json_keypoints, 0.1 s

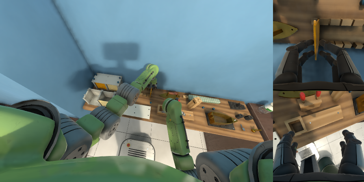R 380 -220 982, 24 -33 -91, -34 -91 24, 126, tips 18 -74 147, 18 74 147, -18 74 147, -18 -74 147. L 646 -41 926, 14 -9 -99, 3 100 -9, 13, tips 18 10 147, 18 -20 147, -18 -19 147, -18 10 147. Base. Camera 103 11 1649, 54 9 -84, 17 -99 0
{"right": {"points": [351.2, -180.4, 1091.8, 405.5, -153.8, 965.0, 355.3, -286.5, 999.8], "thumb": [18.4, -73.9, 146.7], "index": [18.4, 73.7, 146.7], "middle": [-18.4, 73.7, 146.7], "ring": [-18.4, -73.7, 146.7]}, "left": {"points": [629.4, -30.1, 1044.8, 646.3, -24.2, 924.9, 645.4, -57.4, 927.8], "thumb": [18.1, 9.5, 146.9], "index": [18.4, -19.8, 146.9], "middle": [-18.4, -19.4, 146.6], "ring": [-18.4, 9.9, 146.7]}, "base": [0.0, 0.0, 0.000]}

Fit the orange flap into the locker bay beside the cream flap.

{"right": {"points": [351.0, -180.1, 1091.9, 405.3, -153.6, 965.1, 355.1, -286.3, 1000.0], "index": [18.4, 73.6, 146.7], "middle": [-18.4, 73.6, 146.7]}, "left": {"points": [629.3, -30.2, 1045.0, 646.2, -27.5, 925.5, 645.5, -54.2, 927.8], "thumb": [18.1, 4.5, 144.9], "index": [18.4, -14.8, 146.9], "middle": [-18.4, -15.4, 147.6], "ring": [-18.4, 3.9, 143.6]}, "base": [0.0, -0.1, 0.000]}
